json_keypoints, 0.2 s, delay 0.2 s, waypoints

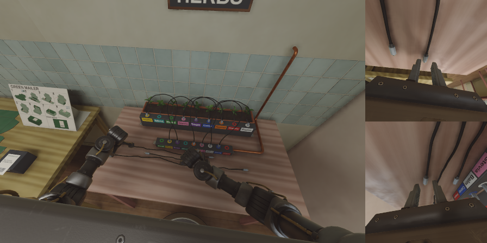R 415 -88 34, 9 -45 -89, 99 17 2, 32. L 450 470 36, -7 47 -88, -100 2 9, 26. Base. Camera 125 9 802, 62 8 -78, 12 -99 0
{"right": {"points": [403.7, -34.2, 140.6, 389.3, -92.6, 33.5, 441.0, -83.8, 34.6]}, "left": {"points": [459.1, 413.6, 141.4, 427.0, 470.7, 38.2, 473.2, 470.0, 33.9]}, "base": [0.0, 0.0, 0.000]}

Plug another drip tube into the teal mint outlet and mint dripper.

{"right": {"points": [405.5, -32.1, 122.1, 390.3, -91.4, 15.6, 442.0, -82.7, 16.2]}, "left": {"points": [459.5, 413.7, 123.6, 427.8, 471.3, 20.6, 474.0, 470.3, 16.3]}, "base": [0.0, 0.0, 0.001]}
